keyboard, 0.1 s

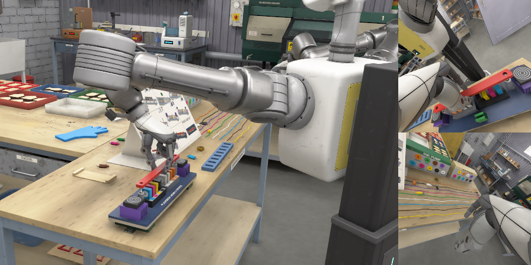R 343 353 1661, 0 100 0, -46 0 89, 43, tips 12 10 134, 17 92 135, 7 47 80, -11 44 71. L -85 444 1026, 4 100 0, -97 4 23, 5, tips 16 -36 133, 19 -66 135, 7 -49 68, -11 -47 60. Base. Camera 551, 2 31 95, 100 -5 0

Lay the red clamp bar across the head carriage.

L> f3 x5 thumb 3 0 0
